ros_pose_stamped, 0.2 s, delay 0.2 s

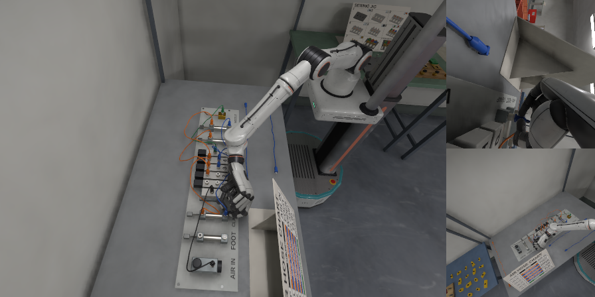R 623 694 65, 52 67 -52, -76 64 7, 0, tips 21 53 155, 26 80 158, 9 64 89, -14 61 79, -31 60 72. Base. Camera 666 1008 903, -2 -60 -80, -100 -4 6
pose: {position: {x: 0.6229, y: 0.6935, z: 0.0651}, orientation: {x: -0.355, y: 0.797, z: 0.232, w: 0.429}}
gripper: {position: 0.0000}
thumb: {thumb_x: 0.0214, thumb_y: 0.0531, thumb_z: 0.1547}
index: {index_x: 0.0257, index_y: 0.0805, index_z: 0.1582}
middle: {middle_x: 0.0093, middle_y: 0.0638, middle_z: 0.0890}
ring: {ring_x: -0.0144, ring_y: 0.0612, ring_z: 0.0794}
little: {little_x: -0.0313, little_y: 0.0597, little_z: 0.0719}
base: {forward: 0.0000, left: 0.0000, turn_left: 0.000}

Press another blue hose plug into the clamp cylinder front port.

pose: {position: {x: 0.6082, y: 0.6733, z: 0.0922}, orientation: {x: -0.355, y: 0.797, z: 0.232, w: 0.430}}
gripper: {position: 0.0057}
thumb: {thumb_x: 0.0212, thumb_y: 0.0464, thumb_z: 0.1544}
index: {index_x: 0.0249, index_y: 0.0875, index_z: 0.1581}
middle: {middle_x: 0.0093, middle_y: 0.0638, middle_z: 0.0910}
ring: {ring_x: -0.0144, ring_y: 0.0602, ring_z: 0.0804}
little: {little_x: -0.0313, little_y: 0.0586, little_z: 0.0729}
base: {forward: 0.0001, left: 0.0002, turn_left: 0.000}
